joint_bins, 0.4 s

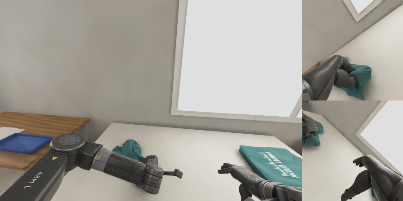R joints -33 110 22 144 38 -49 82, 374 -246 1019, 18 4 -98, 97 17 18, 96, tips 15 -12 123, 21 106 124, 4 106 125, -13 107 122, -28 104 102. L joints 85 23 -107 112 30 -88 110, 473 53 914, 19 4 -98, -96 -17 -20, 3, tips 16 -34 125, 22 -53 126, 2 -51 126, -13 -47 122, -28 -49 109. Torso joints 332. Base. Head 8 20. Camera 92 11 1463, 92 13 -36, 14 -99 0

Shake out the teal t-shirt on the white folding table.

126 129 129 128 127 128 129 255 128 128 128 128 128 128 128 128 128 128 128 128 128 128 128 110 101 127 114 133 123 138 0 128 128 128 128 128 128 128 128 128 128 128 128 128 128 128 129 128 128 128 128 128
